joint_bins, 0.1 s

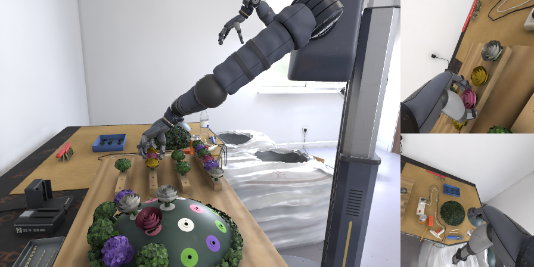R joints 68 77 -28 114 81 -98 30, 456 -393 603, 0 0 -100, 100 0 0, 96, tips 15 -12 123, 21 106 124, 4 106 125, -13 107 122, -28 104 102. L joints 50 16 -77 67 11 -79 67, 610 159 133, -8 35 -93, -97 -23 0, 47, tips 15 -13 125, 24 -73 126, 6 -75 126, -10 -40 66, -21 -39 59. Torso joints 837. Base. Camera 71 1004 471, 36 -90 -24, -93 -37 1

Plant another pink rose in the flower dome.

128 128 128 128 128 128 128 255 128 128 128 128 128 128 128 128 128 128 128 128 128 128 128 128 128 128 128 128 128 128 79 129 124 128 127 129 127 128 130 128 128 128 126 128 128 127 128 128 128 128
